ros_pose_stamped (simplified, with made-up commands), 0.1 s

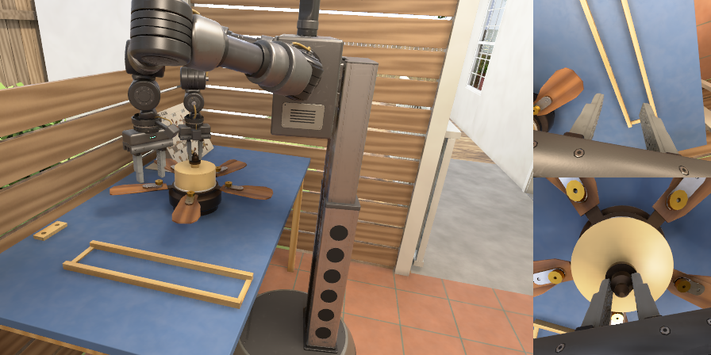R 423 -69 970, 0 0 -100, -90 -44 0, 27. L 425 350 1066, 0 0 -100, 65 76 0, 48. Base. Camera 80 1183 1436, 5 -92 -39, -100 -8 6
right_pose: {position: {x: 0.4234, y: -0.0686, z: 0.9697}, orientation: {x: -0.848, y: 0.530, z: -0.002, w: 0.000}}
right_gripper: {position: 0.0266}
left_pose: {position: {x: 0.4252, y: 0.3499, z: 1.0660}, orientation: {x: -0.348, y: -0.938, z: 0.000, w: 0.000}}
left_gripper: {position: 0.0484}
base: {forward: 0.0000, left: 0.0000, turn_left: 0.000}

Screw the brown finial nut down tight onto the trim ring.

right_pose: {position: {x: 0.4229, y: -0.0693, z: 0.9697}, orientation: {x: -0.658, y: 0.753, z: -0.001, w: -0.001}}
right_gripper: {position: 0.0154}
left_pose: {position: {x: 0.4247, y: 0.3495, z: 1.0663}, orientation: {x: -0.348, y: -0.938, z: 0.000, w: 0.000}}
